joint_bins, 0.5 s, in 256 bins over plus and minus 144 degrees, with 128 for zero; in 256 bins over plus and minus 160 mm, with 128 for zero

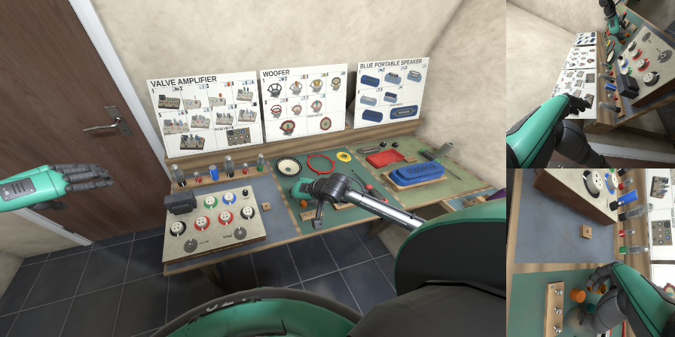R joints -10 57 -17 121 27 -57 -13, 380 -303 48, 15 -47 -87, 70 67 -24, 43, tips 15 18 124, 24 76 125, 6 76 125, -10 40 66, -22 39 60. L joints -11 47 25 116 92 -68 -76, 432 333 240, 52 -7 -85, -28 93 -24, 96, tips 15 12 123, 21 -106 124, 4 -106 125, -13 -107 122, -28 -104 102. Torso joints 366. Base. Head -14 46. Camera 89 -20 603, 66 -17 -73, -25 -97 1

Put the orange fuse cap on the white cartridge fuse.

128 126 126 125 126 131 127 89 128 131 128 128 125 128 128 124 128 128 128 128 129 128 127 128 128 128 128 128 128 128 255 128 128 128 128 128 128 128 128 128 128 128 128 128 128 128 128 128 128 128 128 128
